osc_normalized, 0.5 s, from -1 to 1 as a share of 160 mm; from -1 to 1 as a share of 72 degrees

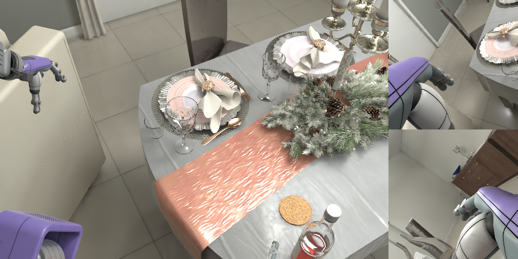R 291 -700 933, 89 -46 0, -46 -89 0, 96, tips 15 -12 123, 21 106 124, 4 106 125, -13 107 122. L 478 -12 1122, 0 0 -100, -100 0 0, 96, tips 15 12 123, 23 -106 124, 6 -106 125, -10 -41 66. Camera -66 -569 1785, 61 19 -77, 28 -96 -1

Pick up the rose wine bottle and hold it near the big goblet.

[0.322, -0.197, -0.232, 0.000, 0.000, 0.000, -1.00, 0.000, 0.000, 0.000, 0.000, 0.000, 0.000, 0.000, 0.000, 0.000, 0.000, 0.000, 0.000, 0.000, 0.000, 0.000, 0.000, 0.000, 0.000, -1.00, 0.000, 0.000, 0.000, 0.000, 0.000, 0.000, 0.000, 0.000, 0.000, 0.000, 0.000, 0.000]
